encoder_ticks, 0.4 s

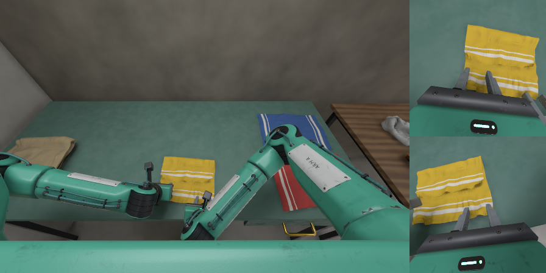R joints 66 2 -127 120 18 -108 138, 354 5 840, 71 -7 -70, -10 -100 0, 40. L joints 61 48 -112 134 8 -79 99, 408 165 861, 58 -6 -81, -10 -99 0, 39. Torso joints 717. Base. Head 0 50. Camera 129 1 1505, 64 0 -77, 0 -100 0
2800,2073,598,3416,2254,819,3619,40,2740,2589,776,3578,2135,1148,3174,39,717,0,0,2048,2047,2617

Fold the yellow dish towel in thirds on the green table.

2794,2071,594,3405,2250,826,3618,40,2652,2583,716,3567,1905,1108,3243,39,717,0,0,2048,2047,2618
